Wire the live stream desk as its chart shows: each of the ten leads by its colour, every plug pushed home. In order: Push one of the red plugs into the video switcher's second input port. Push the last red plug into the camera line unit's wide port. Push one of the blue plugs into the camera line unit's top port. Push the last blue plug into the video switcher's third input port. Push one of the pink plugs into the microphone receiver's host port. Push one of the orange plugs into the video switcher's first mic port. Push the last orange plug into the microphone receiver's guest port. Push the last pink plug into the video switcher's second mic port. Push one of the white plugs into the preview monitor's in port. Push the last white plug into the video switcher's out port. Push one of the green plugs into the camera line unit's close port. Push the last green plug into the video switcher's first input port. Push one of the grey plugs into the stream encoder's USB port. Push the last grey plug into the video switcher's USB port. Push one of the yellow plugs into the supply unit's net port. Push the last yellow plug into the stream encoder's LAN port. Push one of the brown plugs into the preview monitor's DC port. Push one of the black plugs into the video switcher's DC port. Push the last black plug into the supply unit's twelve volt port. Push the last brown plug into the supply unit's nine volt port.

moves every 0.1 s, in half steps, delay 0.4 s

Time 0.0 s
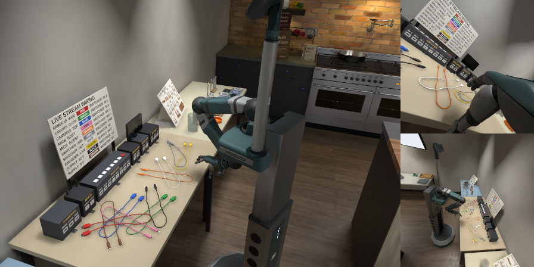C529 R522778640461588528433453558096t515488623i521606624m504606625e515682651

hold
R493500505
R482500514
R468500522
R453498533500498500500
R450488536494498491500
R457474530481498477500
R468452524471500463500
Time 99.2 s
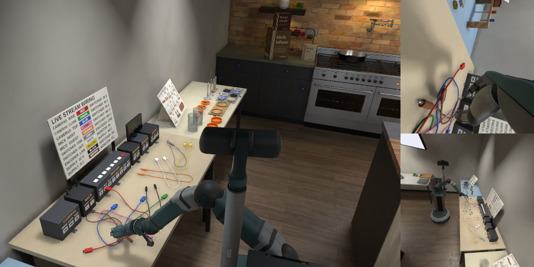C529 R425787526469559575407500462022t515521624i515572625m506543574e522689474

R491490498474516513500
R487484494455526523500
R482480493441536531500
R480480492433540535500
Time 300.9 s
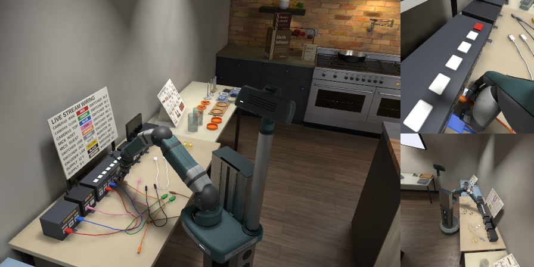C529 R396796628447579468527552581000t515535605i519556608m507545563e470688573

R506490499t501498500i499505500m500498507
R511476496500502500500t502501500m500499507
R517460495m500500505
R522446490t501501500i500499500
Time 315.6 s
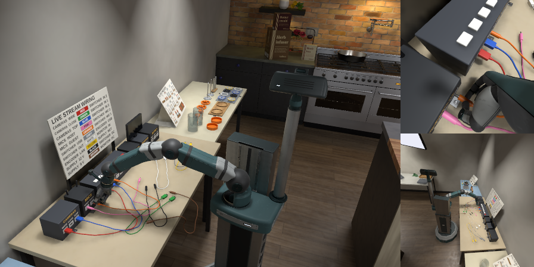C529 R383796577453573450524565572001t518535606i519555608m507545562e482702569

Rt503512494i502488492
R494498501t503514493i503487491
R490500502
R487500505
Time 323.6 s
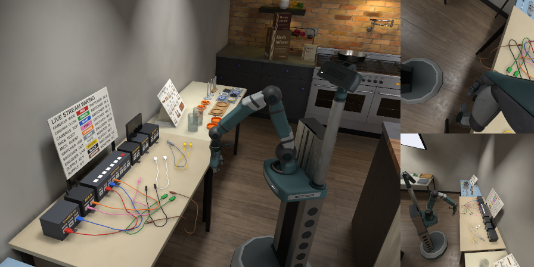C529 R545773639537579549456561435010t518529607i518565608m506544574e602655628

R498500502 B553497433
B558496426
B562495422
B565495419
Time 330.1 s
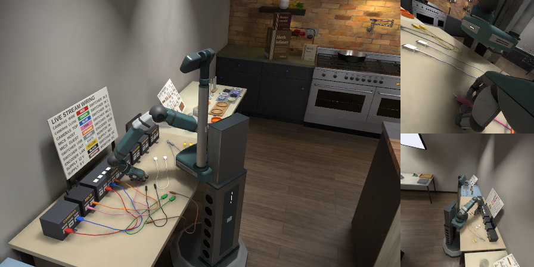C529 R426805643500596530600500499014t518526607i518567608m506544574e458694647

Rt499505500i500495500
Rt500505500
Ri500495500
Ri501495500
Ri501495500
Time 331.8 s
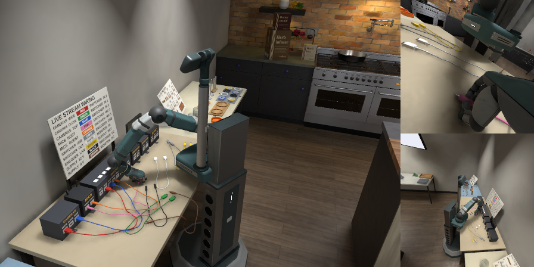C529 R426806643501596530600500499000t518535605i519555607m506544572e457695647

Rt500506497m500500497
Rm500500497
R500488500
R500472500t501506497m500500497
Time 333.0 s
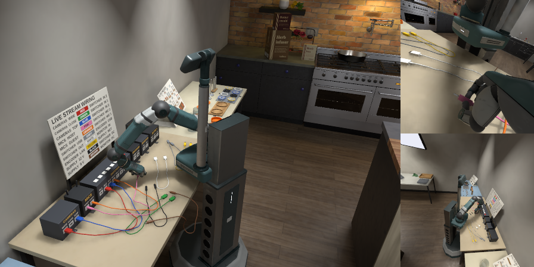C529 R426795643498592540598509484000t518535606i519556608m506544563e461688648

R489482496534578530500t502514492i503487491
R489482498532580531500
R490482500530582529500
R488482500529584527500
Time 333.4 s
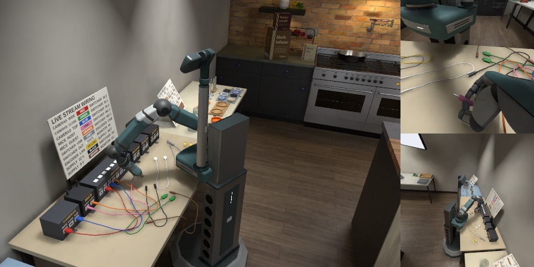C529 R425790642505576565574541447000t518535606i519555608m506545562e463685647

R484484501527586525500
R484484499525588526500
R484482501523588526500
R486482501521588525500
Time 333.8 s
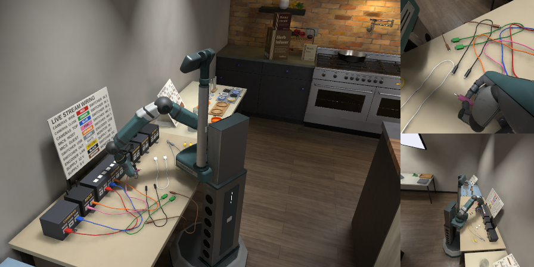C529 R424786641532563571523568430000t518535606i519555608m506545562e465683649

R484484501519590523500
R484486501516592521500
R486486499514592522500
R486486499512590520500
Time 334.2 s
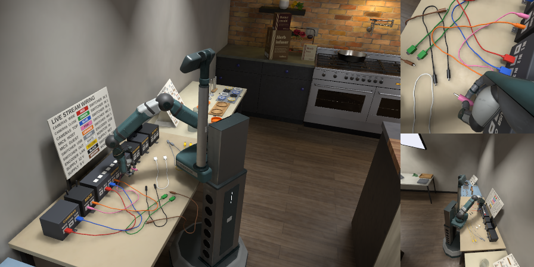C529 R421782640562560551467579448000t518535606i519555608m506545562e466680653

R487490498510590519500
R487494498508590519500
R489496498505590517500
R489500496503588518500
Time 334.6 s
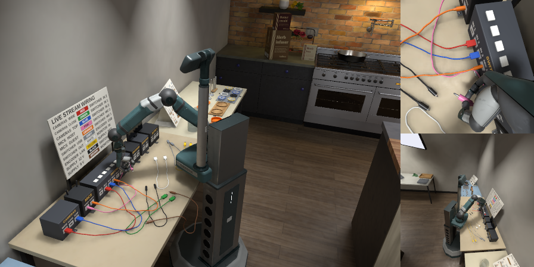C529 R418779639573567511433574494000t518535606i519555608m506545562e470674657

R493506497501588516500
R498510498497588517500
R500514498495586515500
R502518498492584514500
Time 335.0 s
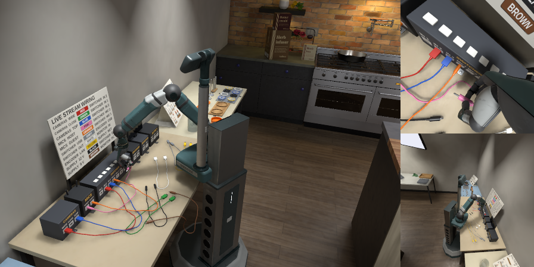C529 R415778637557577469437564544000t518535606i519555608m506545562e476669660

R504520499490584514500
R504522499488584512500
R502524498486578511500
R500528498486570511500
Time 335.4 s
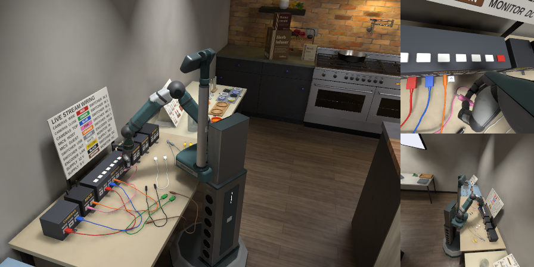C529 R413781635517580443469560574000t518535606i519555608m506545562e481665661

R492540501489548506500t501512494i502488493
R487548505494528503500t501508497i502492496
R485544505t500506498i501494497
R489534506498504500500
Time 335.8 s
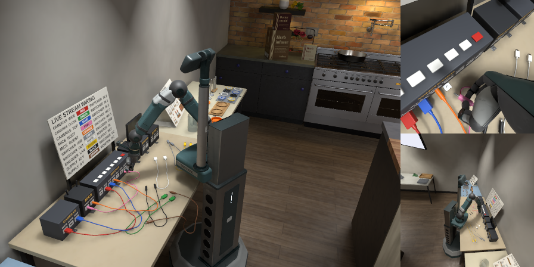C529 R412786634474574438509566575000t518535606i519555607m506545562e484663661

R495516505
R498504502t501506497
R498500500500500500500
hold
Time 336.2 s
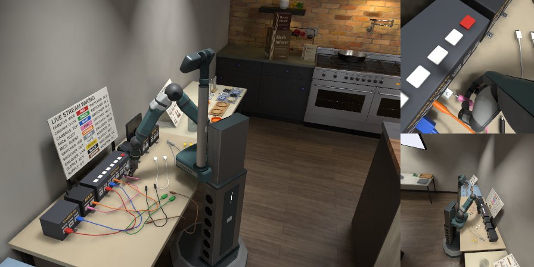C529 R409795635461571441521569569001t518535606i520555608m506545562e478667659

hold
hold
hold
R496498503498508500500
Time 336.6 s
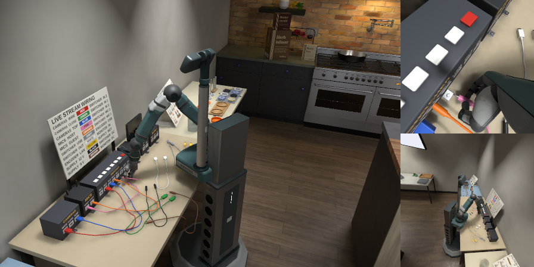C529 R408797635460571442522569569001t518534606i519555608m506545562e476669659

R491498504496516501500
R488500502496518503500
R488500502496516501500
R494500501498510500500
hold
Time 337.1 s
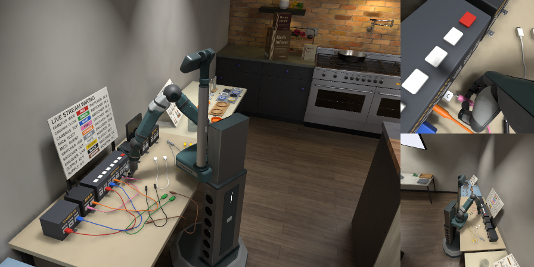C529 R407796636458570443524570567001t518534606i519555608m506545562e476669659

hold
R496500501
R494500501
R493500503
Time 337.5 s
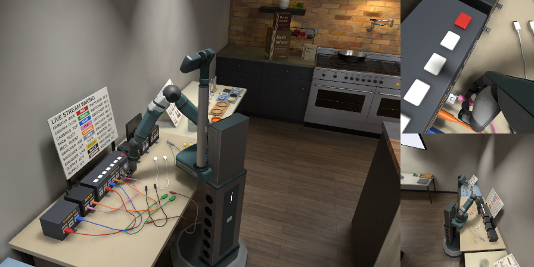C529 R405796636452569445530572563001t518534606i519555608m506545562e475669658

R493498503
R493498503
R493500503
R493500503
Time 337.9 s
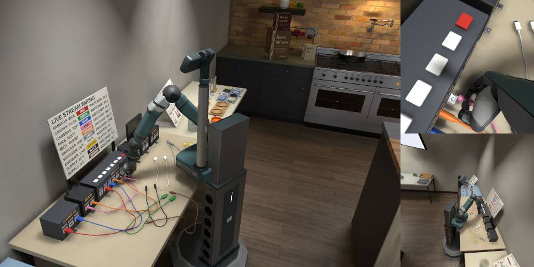C529 R404796636452569445530571563001t518534606i519555608m506545562e475670658

R492500501
hold
Rt502508496i501492495
Rt502509495i501491494
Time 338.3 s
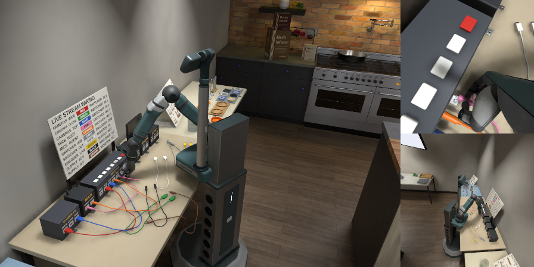C529 R403796637452569445530571563001t518534606i519555608m506545562e474670659

Rt503511494i502490493
Rt503513493i503488492
R494500503t503515492i503487491
R489500504
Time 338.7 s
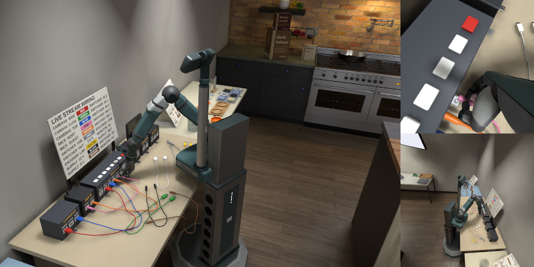C529 R402796637452569445530571563001t517535606i519555608m506545562e474670659

R487500505500502500500i503487492
R487500505
R487500505
R483500505
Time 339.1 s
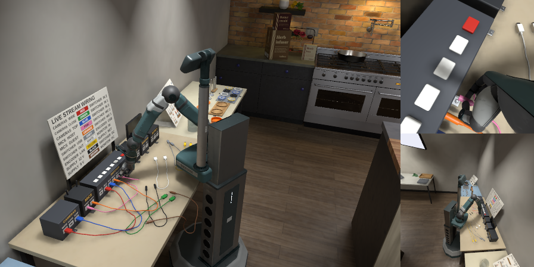C529 R402796637452569446530571564000t517535606i519555607m506545562e474671659

R481500506500502500500
R478500504
Rt505514493
hold
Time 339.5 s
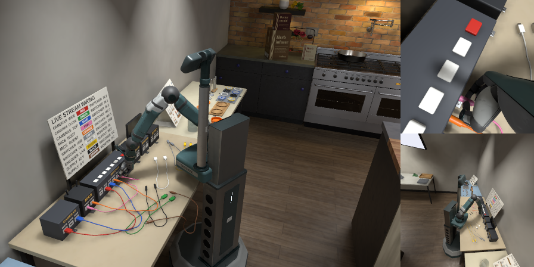C529 R400796638452569446530571563000t516535606i519555608m506545562e473671659

R484500503
hold
R488500502t505510495i502489494
R494500501t502503499i501496498
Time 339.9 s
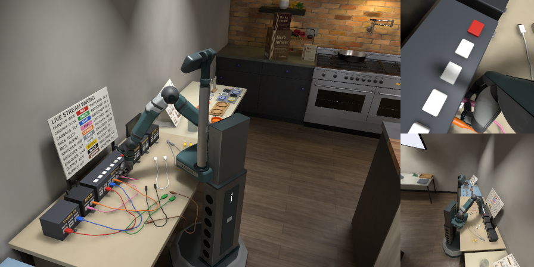C529 R399796638451569446531571563000t513536605i519555608m506545562e472672659

R500500500t500499500i499501500
R502502500t501496501i498503500
Rt501495500i499505499
R500502500t504493500i499509499m500499505
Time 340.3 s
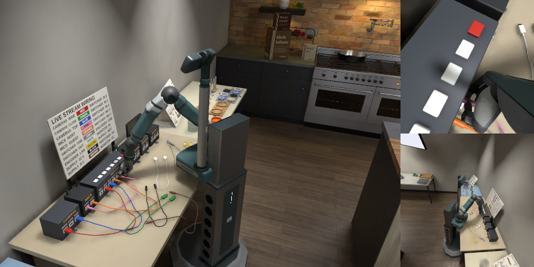C529 R399796638451569446531571563000t512536605i521555608m506545562e472672659

Rt506493500m500498507
Ri499504500m500498508
R502500498500498500500t503501500m500500506
R506500497502492500500t501503500m500501505
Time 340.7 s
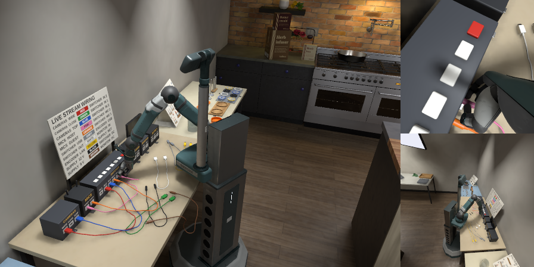C529 R399796639451569446531571563005t512531606i519559608m506545562e473671660

R507500497502488500500
R509498496502486502500
R509498496502486502500m500500501
R506500499502490500500m500500501
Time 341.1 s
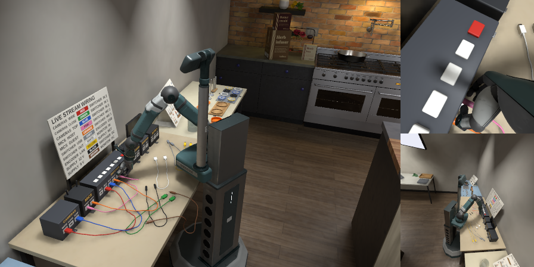C529 R399797638452569446530571564012t517527606i518564607m506543571e473671660

hold
R500500500
hold
Rt500504500i500495500
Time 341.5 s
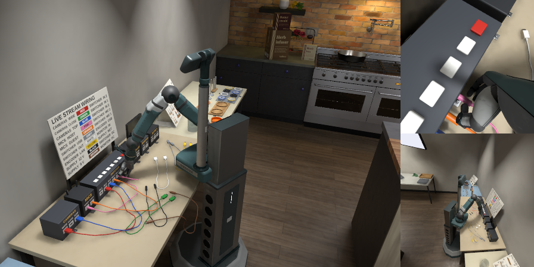C529 R401796637457570443523570568010t517529606i518564607m506544573e473671659

hold
R502500498t500504500
Rt500503500i500495500
Rt500497500i500495500
hold
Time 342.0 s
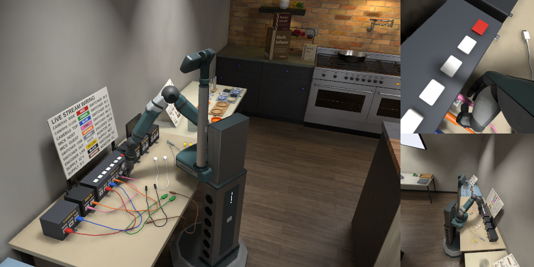C529 R401796637458570442523570568008t517530606i518563608m506544574e473671659

Rt500499500i500500499
Rt501506498i501496497m500500499
Rt501512495i502491494m500500497
Rt502515493i503487493
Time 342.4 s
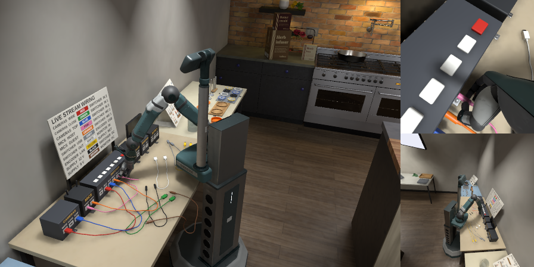C529 R402796637458570442523570568003t517532606i518557608m506544574e473671659

Rm500500497
Rt502513494i503487493m500500497
Rm500500497
Rm500500497
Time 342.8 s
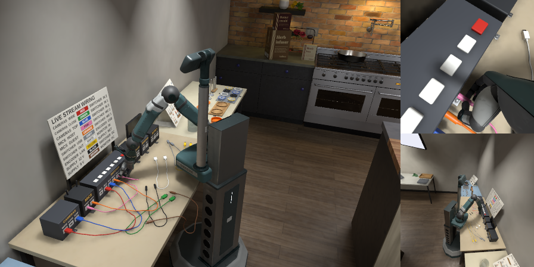C529 R402797637458570442523570568000t518534605i519555606m506544572e473671659

Rm500500497
hold
Rm500500497
hold
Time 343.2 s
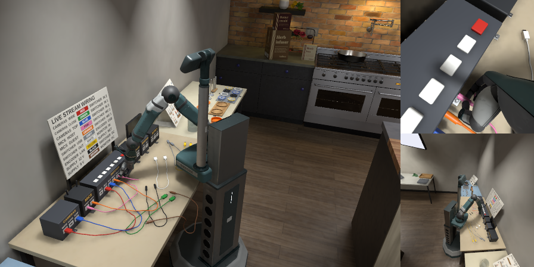C529 R402796637458570442523570568000t518535606i519555607m506544569e473671659

hold
R498500498m500501498
R496500499
R490500502
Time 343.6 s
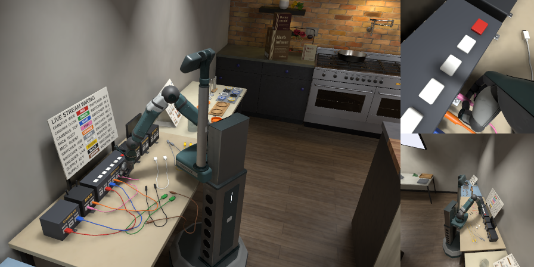C529 R402796637458570442523570568000t518535606i519555607m506544565e474671659

R487500505
R484500503500502500500
R480498504
R478498504
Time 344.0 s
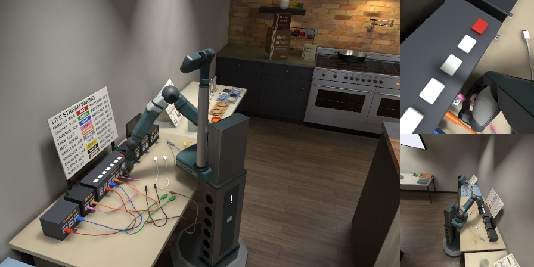C529 R402796637458570442523570568000t518535605i519555607m506545563e473671659

R476500504
R480500504
R480500504
hold
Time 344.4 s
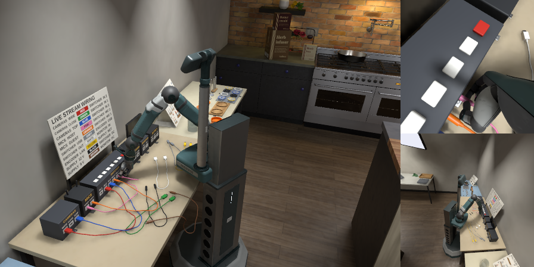C529 R400796638457570443524570568000t516535605i519555608m506545563e473671659

hold
hold
R494500501t503507497i501493496
R500500500t501500500i500499500
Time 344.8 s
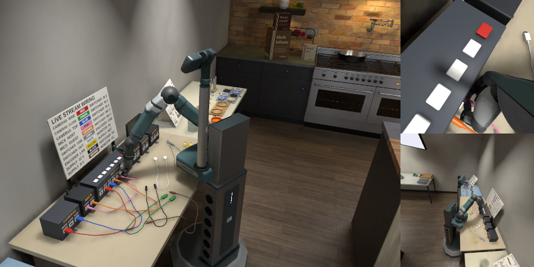C529 R399796638458571443524569568000t513535605i519555608m506545563e472672660

R500502500t500498501i500502500
Rt500496500i500504499
Rt501494500i499509499m500499503
R502500500t503493501m500500506
R507488497t505493501m500500506
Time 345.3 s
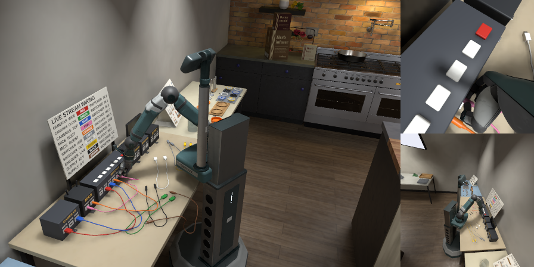C529 R399796638457570443524570568000t513535606i519555608m506545563e472672660

R513474493t504499500m500500506
R519458492500498500500t502502499m500499505
R525442491500496500500t501504499m500499505
R537428491500496500500
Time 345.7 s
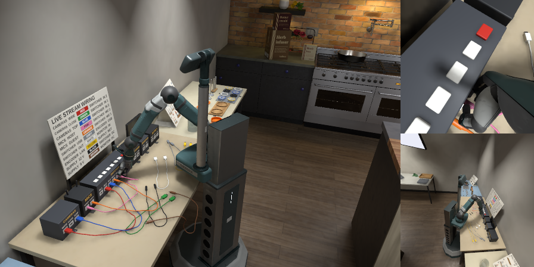C529 R399796639457570443524569568010t514529606i518563607m506544566e472672660

R543424488500494500500t500501500
R542434486500494500500
R534452487500496500500i500499500
R519474492
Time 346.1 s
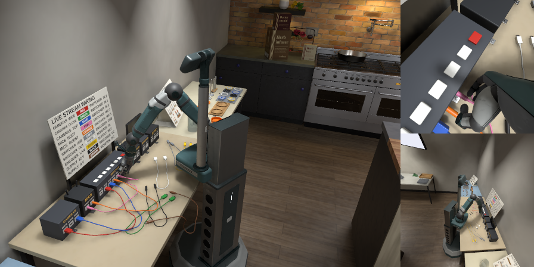C529 R403788637458570442523570568011t517528606i518565607m506543573e479666661

R505492495500498498500
hold
hold
R500500500500500500500
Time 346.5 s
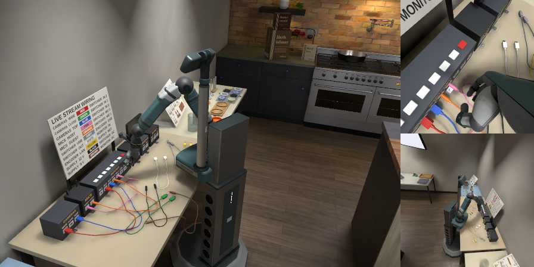C529 R412774635460570441520570569010t518529606i518565607m506543574e493658663

Rt501498504i499504506
Rt500487514i497517515
Rt500474518i496532517
Rt500467514i499535510
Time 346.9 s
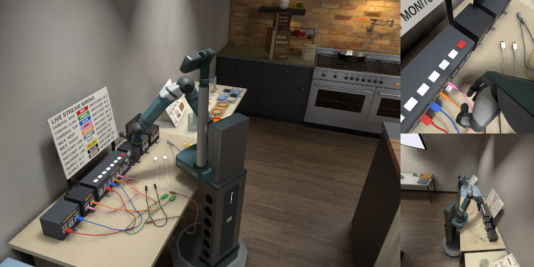C529 R412773634461570441520570569010t517529606i518564607m506543574e494658663

Rt500471504
Rt498482499i502511498
hold
Rt498496499
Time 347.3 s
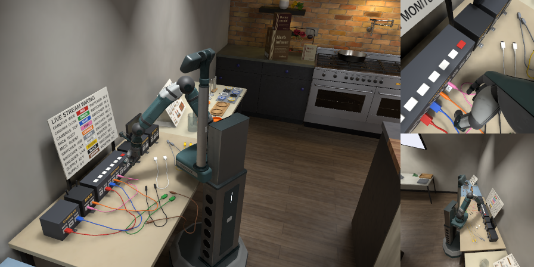C529 R412773634461570441520570569039t518512622i514589625m506543574e494658663

hold
R502500502500498500500t500503501i500497501
R509498517504488499500t500512502i500488502
R518498539507474497500t500511501i500486501
R530498572513454493500t499513500i499486500
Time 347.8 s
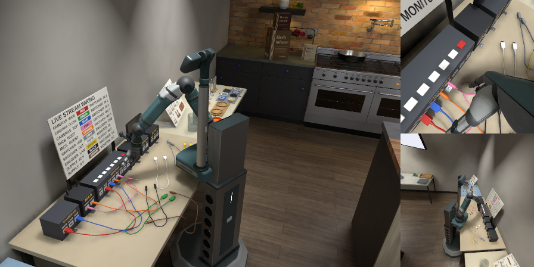C529 R412773634461570441520570569072t516488623i515606624m506543574e494658663

R538498597517438491500t499509500i499489500
R545498608516430489500t500511500i500487500
R546500607512430488500t500513500i500486500
R537500591508440488500t500511500i500488500
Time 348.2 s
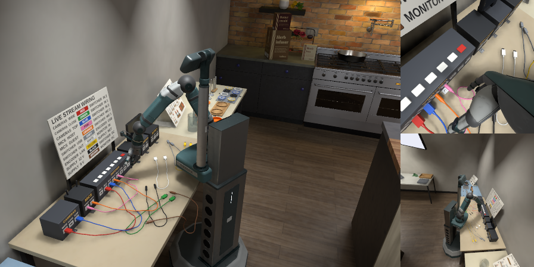C529 R415773640470573439511566574055t516498625i516593625m506543574e495657665

R529500568504456491500t500510500i500495500
R515500538503476495500t500504500
R507500515502490498500t500503499i501494499m500500499
Rt500500499i500498500m499500500
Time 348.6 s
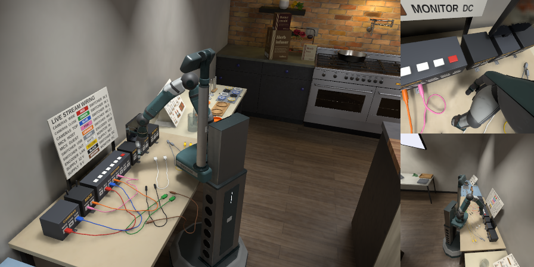C529 R426773662507581441477559578034t515512625i515578625m506543574e499655672

R500500500t500504499i500496499
Rt500501500i500501500m500500501
Rt500506500i500495500m501500500 B495500499
Rt501514498i501487498m501500497 B483500497
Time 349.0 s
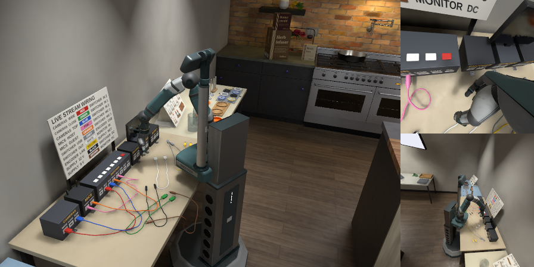C529 R430773669519581445466558574024t515518624i515572625m506543574e499655675

Rt500501501i500501501m500501500 B469500495
B457500493
B448500491
Rt500497500m500500501 B442501489
B439501488
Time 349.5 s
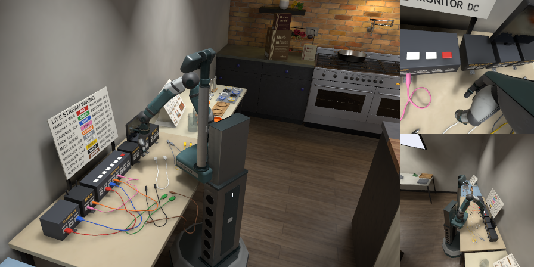C529 R431773668519581444467559574016t515524624i516567625m507543574e501655673

B440501490
B444500492
B451500493
B461500493
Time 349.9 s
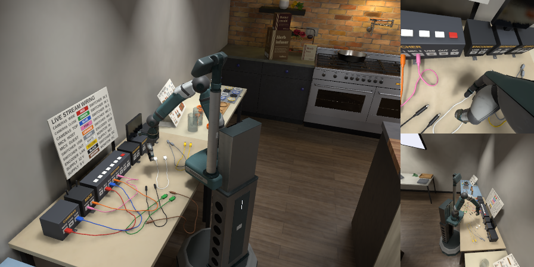C529 R446773654518581444469559575021t515522625i516572626m506544574e516655658

B474500494
B488500497
hold
hold
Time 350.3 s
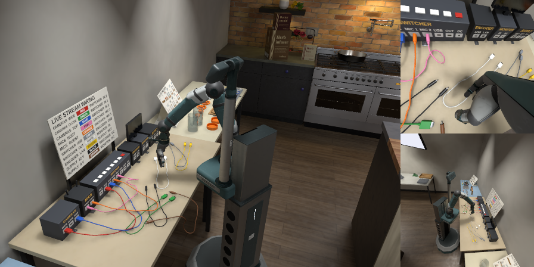C529 R463773639516581444471558576021t515522624i516572626m506544574e533655641

hold
hold
R499504514501488508500
R496508535505472515500
